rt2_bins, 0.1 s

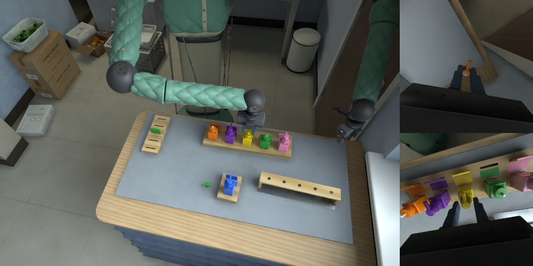R 641 252 133, 0 0 -100, 20 98 0, 32. L 655 671 86, 0 0 -100, -53 85 0, 18. Base. Camera 1351 106 1159, -56 -6 -82, -3 100 -5

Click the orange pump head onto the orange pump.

0 128 128 132 128 128 128 181 127 112 141 128 128 123 235 128 128 128
